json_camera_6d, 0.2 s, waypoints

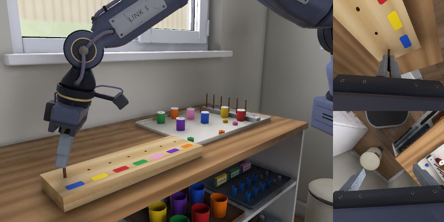R 600 -223 927, 0 97 23, -100 2 -8, 110. L -208 97 539, -26 95 20, 10 23 -97, 4. Base. Camera 289, 0 -97 -23
{"right": {"position": [0.600, -0.223, 0.927], "rotation": [0.079, 0.228, -0.970, -0.997, 0.022, -0.076], "gripper": 0.110}, "left": {"position": [-0.208, 0.097, 0.539], "rotation": [0.961, 0.230, 0.154, 0.100, 0.230, -0.968], "gripper": 0.004}, "base": [0.000, 0.000, 0.000]}

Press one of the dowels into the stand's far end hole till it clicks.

{"right": {"position": [0.601, -0.223, 0.927], "rotation": [0.079, 0.228, -0.971, -0.997, 0.022, -0.076], "gripper": 0.110}, "left": {"position": [-0.208, 0.096, 0.539], "rotation": [0.961, 0.231, 0.154, 0.099, 0.231, -0.968], "gripper": 0.000}, "base": [0.000, 0.000, 0.000]}
